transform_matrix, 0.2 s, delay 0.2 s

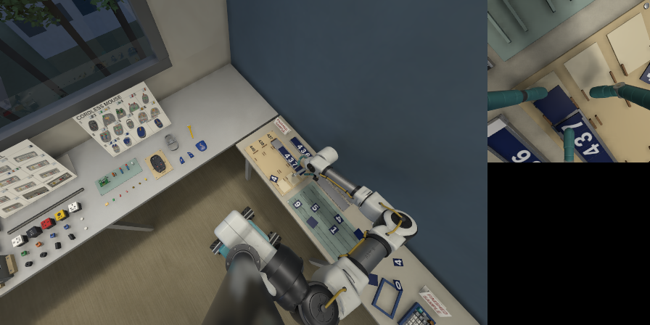R 520 57 26, -5 19 -98, -29 94 20, 66, tips 0 -39 192, 34 19 192, -34 20 191. Base. Camera 21 33 1144, 26 25 -93, 69 -72 0
matrix: -0.954 -0.293 -0.055 0.520 -0.299 0.935 0.190 0.057 -0.004 0.197 -0.980 0.026; gripper: 0.066; thumb: 0.000 -0.039 0.192; index: 0.034 0.019 0.192; middle: -0.034 0.020 0.191
base: 0.000 0.000 0.000

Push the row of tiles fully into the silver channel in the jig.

matrix: -0.954 -0.293 -0.056 0.528 -0.299 0.937 0.179 0.089 0.000 0.188 -0.982 0.016; thumb: 0.000 -0.040 0.192; middle: -0.034 0.020 0.192
